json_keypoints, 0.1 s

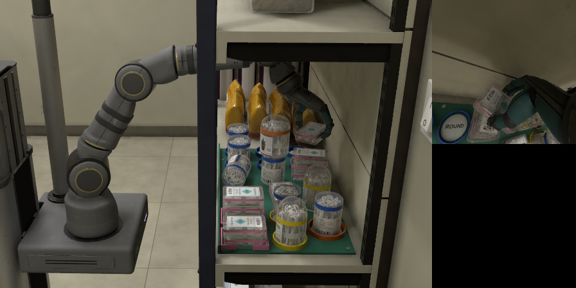R 606 -2 125, 10 14 -99, 84 -54 1, 49, tips 13 7 105, 18 69 105, 4 70 105. Base. Camera 399 -1247 631, -2 92 -40, 100 2 0
{"arm": {"points": [594.9, -18.3, 242.8, 577.4, 17.2, 124.4, 635.6, -20.3, 124.8], "thumb": [13.0, 7.4, 104.5], "index": [18.0, 69.0, 105.1], "middle": [3.6, 69.6, 105.2]}, "base": [0.0, 0.0, 0.000]}

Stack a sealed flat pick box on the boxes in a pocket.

{"arm": {"points": [582.2, -79.2, 250.8, 576.9, -46.1, 132.4, 616.5, -83.9, 132.7], "thumb": [14.5, 21.3, 102.7], "index": [17.8, 60.4, 104.4], "middle": [3.6, 64.1, 104.5]}}
